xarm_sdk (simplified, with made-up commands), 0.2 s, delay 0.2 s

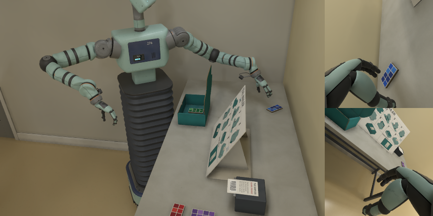R 371 -285 131, 0 0 -100, 74 67 0, 59, tips 13 3 105, 18 75 105, 3 75 105. L 350 648 86, -3 30 -95, -98 -20 -3, 65, tips 12 -1 104, 18 -79 105, 3 -78 105. Base. Camera 1701 -353 922, -84 22 -49, 29 95 -7
right.set_servo_cartesian([370.7, -285.5, 131.1, -179.8, 0.1, 131.9])
right.set_gripper_position(624)
right.move_thumb(12.8, 3.5, 104.6)
right.move_index(17.9, 75.5, 105.2)
right.move_middle(3.1, 75.0, 105.0)
left.set_servo_cartesian([350.5, 647.5, 86.3, -178.2, 17.5, -78.2])
left.set_gripper_position(689)
left.move_thumb(12.2, -0.6, 104.4)
left.move_index(18.1, -78.9, 105.2)
left.move_middle(3.0, -78.3, 105.5)
base.move(0.0, 0.0, 0.0)

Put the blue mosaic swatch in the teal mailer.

right.set_servo_cartesian([370.9, -285.4, 130.8, -179.8, 0.2, 131.9])
right.set_gripper_position(630)
right.move_thumb(12.8, 3.3, 104.6)
right.move_index(17.8, 75.0, 105.2)
right.move_middle(3.1, 74.9, 105.1)
left.set_servo_cartesian([415.8, 686.2, 43.2, -177.5, 21.6, -78.3])
left.set_gripper_position(691)
left.move_thumb(12.2, -0.8, 104.4)
left.move_index(18.1, -78.2, 105.2)
left.move_middle(3.0, -77.8, 105.5)
base.move(0.1, 0.1, 0.0)
